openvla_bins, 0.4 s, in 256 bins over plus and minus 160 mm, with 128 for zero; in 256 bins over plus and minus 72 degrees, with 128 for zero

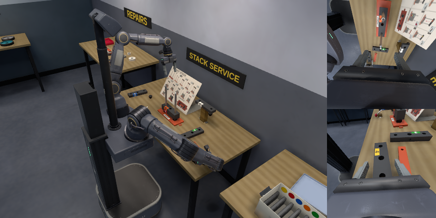R 206 305 1531, -51 -9 85, 82 -33 46, 76. L 53 -282 1706, 15 91 38, 84 -32 44, 76. Base. Camera 1897, 0 -81 -58

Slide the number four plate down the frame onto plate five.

121 135 145 128 127 128 176 128 128 128 128 128 128 176 128 128 128
